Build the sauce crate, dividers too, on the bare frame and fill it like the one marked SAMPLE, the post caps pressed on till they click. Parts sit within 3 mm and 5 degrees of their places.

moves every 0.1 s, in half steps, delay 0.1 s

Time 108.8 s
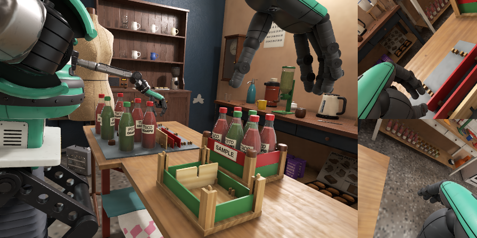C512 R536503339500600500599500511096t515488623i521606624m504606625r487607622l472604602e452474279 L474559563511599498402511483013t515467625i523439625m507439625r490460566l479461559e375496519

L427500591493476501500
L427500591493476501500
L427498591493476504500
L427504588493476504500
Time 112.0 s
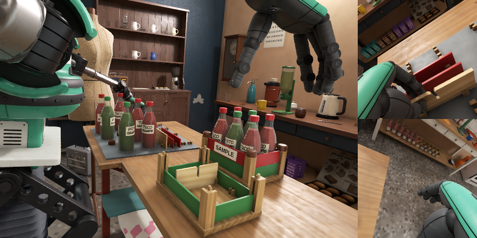C512 R536503339500600500599500511096t515488623i521606624m504606625r487607622l472604602e452474279 L447574596511599492412506453002t515462625i524444625m506445626r490460566l479461559e385502521

Li499506498m500508497
Lm499509496r500500497l501499497
L500496500r500500497l501499498
L500472500l501499498
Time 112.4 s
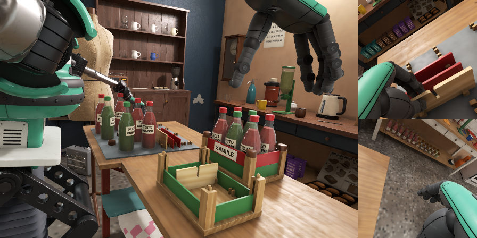C512 R536503339500600500599500511096t515488623i521606624m504606625r487607622l472604602e452474279 L447574596511599492412506453001t515461625i524444626m506445626r490460562l479460555e385502521

L500442500r500500497l500500498
L500412500
L500392497r500499497l500500498
L502382496500502500500
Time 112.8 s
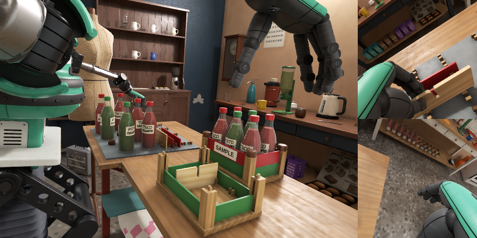C512 R536503339500600500599500511096t515488623i521606624m504606625r487607622l472604602e452474279 L447558596511599492412506453001t515461625i524444626m506445626r490460559l479460553e379497520

L506384489
L519394471500508500500r500499498l500499499
L534408449500514500500
L549436426500518500500
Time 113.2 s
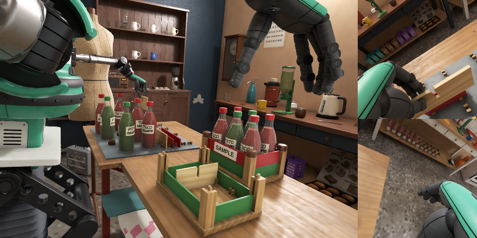C512 R536503339500600500599500511096t515488623i521606624m504606625r487607622l472604602e452474279 L451537590510599492409506458001t515461625i524444626m506445626r490459557l478459552e374493519

L558462413500522500500r499499499l500499499
L564484404499524499500
L565494403499524499500
L567500401500526500500
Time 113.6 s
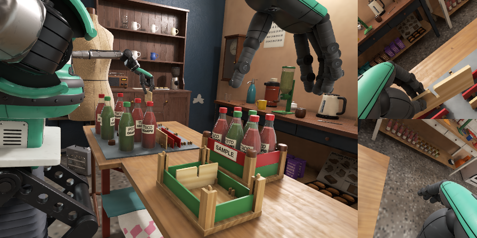C512 R536503339500600500599500511096t515488623i521606624m504606625r487607622l472604602e452474279 L463532572509599491404506473001t515461625i524444626m506445626r490458556l478458551e371492518

L567500401500526500500
L567500401500524500500
L564500401499524499500
Re499500501 L565500400499526499500e527496508
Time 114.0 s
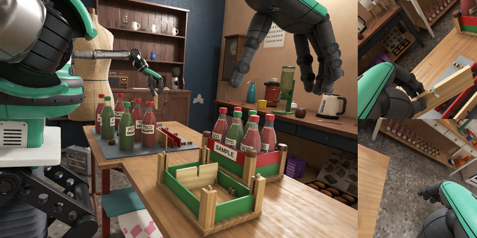C512 R536503339500600500599500511096t515488623i521606624m504606625r487607622l472604602e452474279 L476532551507599491401506490001t515461625i524444626m506445626r490458556l478458551e374492519

L565500403500526500500
L565496403500524500500
L562502400500524500500
L561502398501524499500
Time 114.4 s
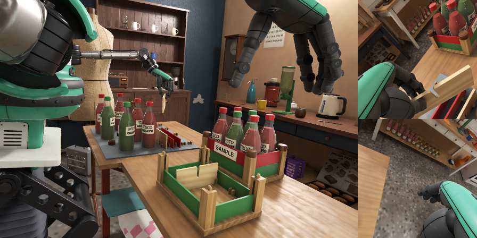C512 R537503339500600500599500511096t515488623i521606624m504606625r487607622l472604602e452474279 L491532528505599490401506510001t515461625i524444626m506445626r490458556l478458551e382492521

L560504397500524500500
L557504397499524499500
L554506397499524499500
L551508394501526499500e561498500
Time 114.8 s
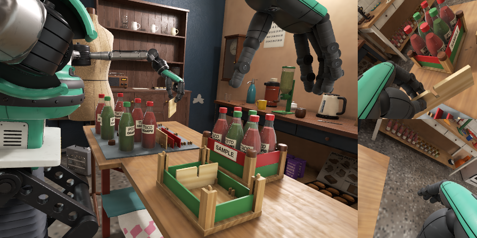C512 R537503339500600500599500511096t515488623i521606624m504606625r487607622l472604602e452474279 L501533510504599490403506525001t515461625i524444626m506445626r490458556l478458551e393492522

L547510392501526499500e567496498
L546510391501524499500e567498495
L543516391500524500500e570504492
L541514392500524500500t501487495m500509495r500499500e571504488
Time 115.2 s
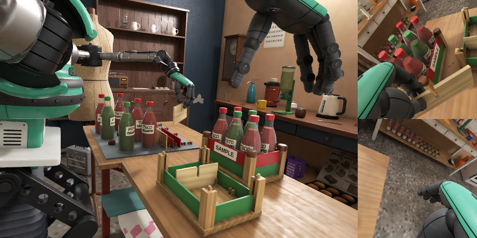C512 R536503339500600500599500511096t515488623i521606624m504606625r487607622l472604602e452474279 L510536487502600491409506542001t515461625i524444626m506445626r490458556l478458551e407492521

L539516392499524499500e568504485
L536516389500524497500e571504479
L534518388501524499500e574506474
L534516388501524499500e579508467
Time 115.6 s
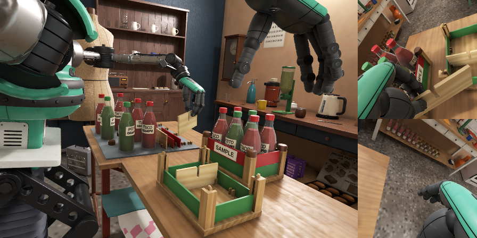C512 R536503339500600500599500511096t515488623i521606624m504606625r487607622l472604602e452474279 L519540462500600491419505559001t516462625i524445626m507446625r490457556l478458551e422493516

L534518391500524500500e577510463
L534520391500524500500e575510457
L534518391499524499500e578510449
L534516388500524497500
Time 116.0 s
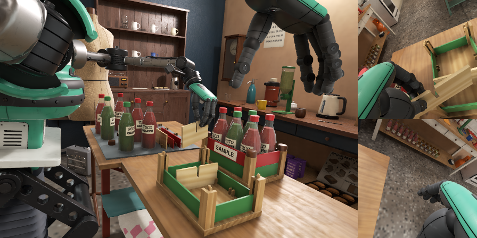C512 R537503339500600500599500511096t515488623i521606624m504606625r487607622l472604602e452474279 L525543442499600492429505571001t516462625i524445626m507446625r490457556l478458551e439495507

L534518388501524499500
L534518388501522499500
L534520391500522497500e567514420
L530526398500522497500e558516418
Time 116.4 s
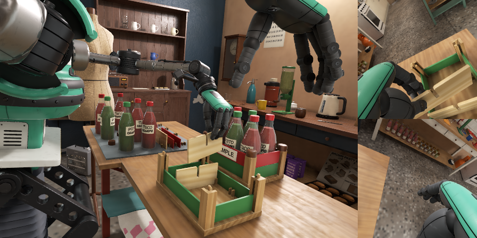C512 R537503339500600500599500511096t515488623i521606624m504606625r487607622l472604602e452474279 L532547419497600493442504581001t516462625i524445626m507446625r490457556l478458551e454498492

L527532412501520499500e546522421
L517542442500512500500e529526443
L508546473
L503530497
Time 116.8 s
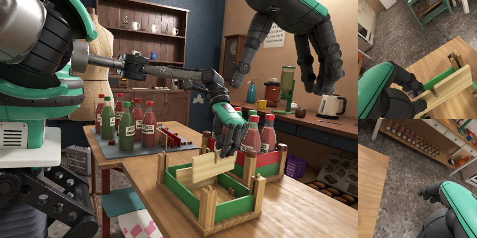C512 R537503339500600500599500511096t515488623i521606624m504606625r487607622l472604602e452474279 L536556405496600494450504587001t516462625i524445626m507446625r490457556l478458551e460503479

L500510503500500497500
hold
hold
L500498500499504501500
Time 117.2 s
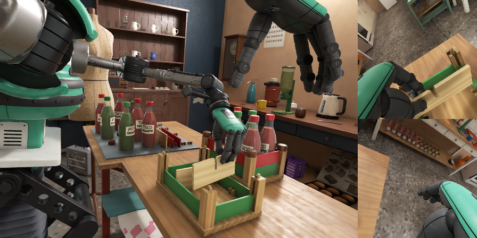C512 R536503339500600500599500511096t515488623i521606624m504606625r487607622l472604602e452474279 L536557406497600494451504587001t516462625i524445626m507446625r490457556l478458551e460504479

L501498499500506503500
L503500500501508504500
L500500500501508504500
L501500501500508503500
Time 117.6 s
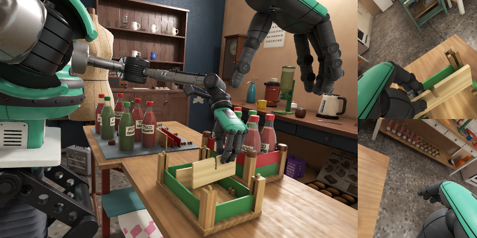C512 R537503339500600500599500511096t515488623i521606624m504606625r487607622l472604602e452474279 L536557406494600494456503590001t516462625i524445626m507446625r490457556l478458551e461504477

L501498501500506503500
L500498500
hold
hold
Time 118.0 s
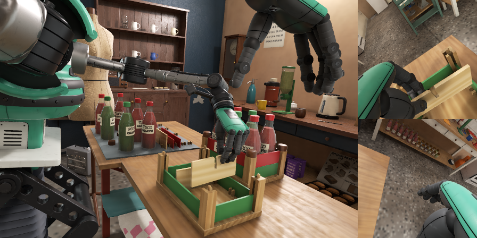C512 R537503339500600500599500511096t515488623i521606624m504606625r487607622l472604602e452474279 L536557406493600494457502590001t516462625i524445626m507446625r490457556l478458551e462505475

L500504500
L500508500
L500510500
L500510500501500501500
L502510496508500506500
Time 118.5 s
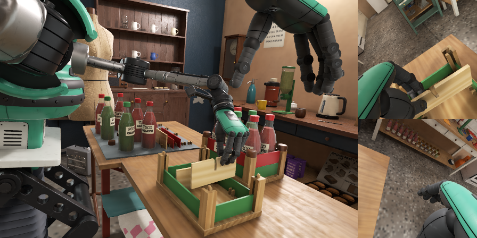C512 R537503339500600500599500511096t515488623i521606624m504606625r487607622l472604602e452474279 L537559406493600494457502590001t516462625i524445626m507446625r490457556l478458551e462505475

L505512490518500510500
L508512485521500513500
L508514485522498515500
L507516487522498515500
